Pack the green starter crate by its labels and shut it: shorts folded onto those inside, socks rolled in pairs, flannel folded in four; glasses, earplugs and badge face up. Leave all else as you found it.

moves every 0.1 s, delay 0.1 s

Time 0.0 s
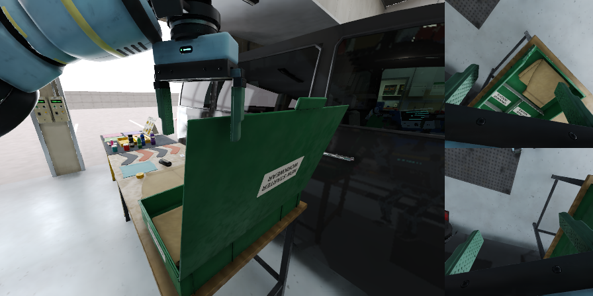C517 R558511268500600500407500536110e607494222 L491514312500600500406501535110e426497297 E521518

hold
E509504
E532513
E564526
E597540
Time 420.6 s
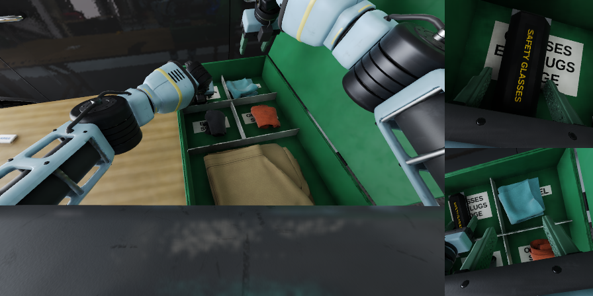C558 R527571396491591542598500521066e566534305 L473624398488584553597500523075e445562303 E500558

L501475496500500500503
L501473496
L501471496
L501467496
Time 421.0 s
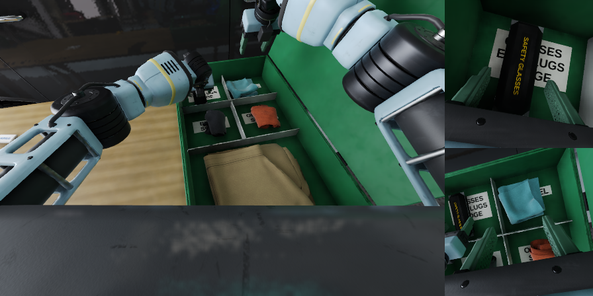C558 R527571396491591542598500521066e566534305 L474615397488584553597500523078e439557304 E500558

L501465495
L500464495
L500467493500500500495
L499474490
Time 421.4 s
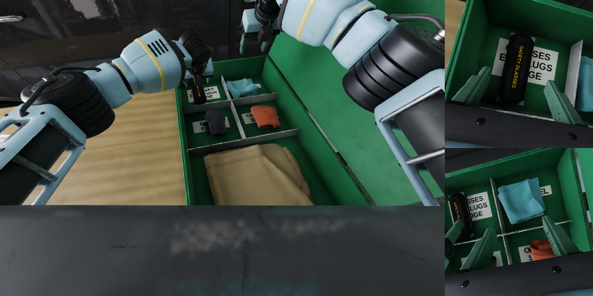C558 R527571396491591542598500521066e566534305 L474600394488584553597500523078e433550305 E500558

L498479488499500500495
L497481488
L498485491500500500500
L499494496
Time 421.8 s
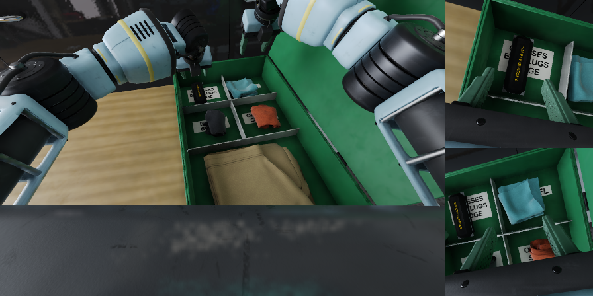C558 R527571396491591542598500521066e566534305 L474589390488584553597500523069e427545305 E500558

hold
hold
L500500500
hold
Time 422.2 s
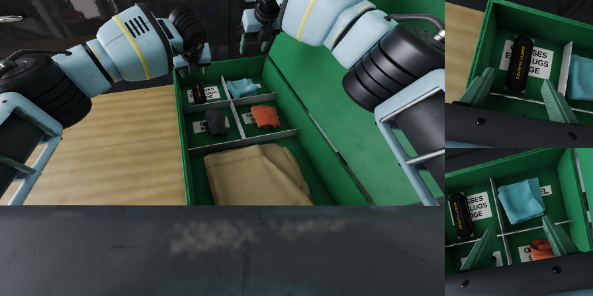C558 R527571396491591542598500521066e566534305 L473588388488584553597500523069e426544305 E500558

B499502500
B499505500
B498507499
B497509499
B497511499
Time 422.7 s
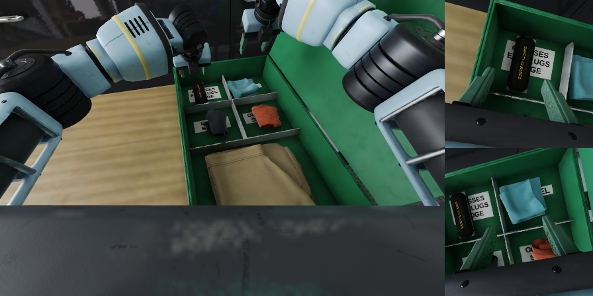C558 R527571396491591542598500521066e565534305 L473588388488584553597500523069e426544305 E500558

B496513499
B495516499
B495518499
B495520499
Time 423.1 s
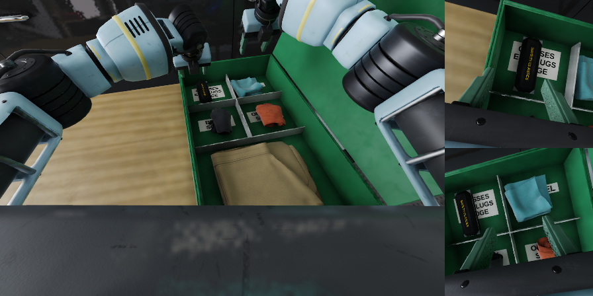C558 R527571396491591542598500521066e565534305 L473588388488584553597500523069e426544305 E500558

B494522499
B493523498
B492525498
B492527498
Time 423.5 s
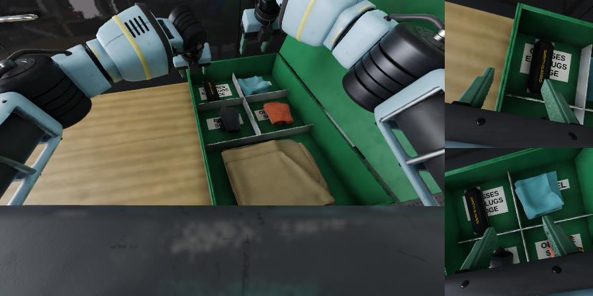C558 R527571396491591542598500521066e566534305 L473588388488584553597500523069e426544305 E500558

B492529498
B491530498
B491532498
B490533498
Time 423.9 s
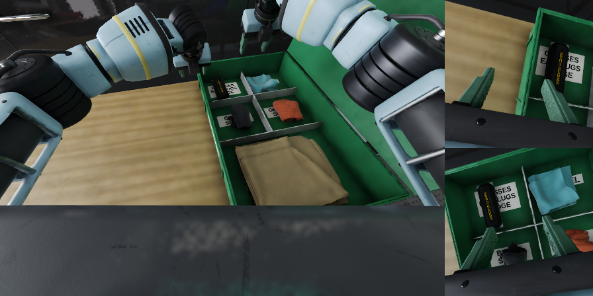C558 R527571396491591542598500521066e566534305 L473588388488584553597500523069e426544305 E500558

B490534498
B490536498
B490537497
B489537497
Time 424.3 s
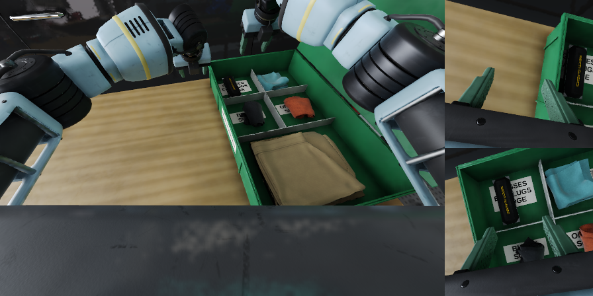C558 R527571396491591542598500521066e565534305 L473587388488584553597500523069e426544305 E500558

B489537497
B489538498
B488540498
B488540497
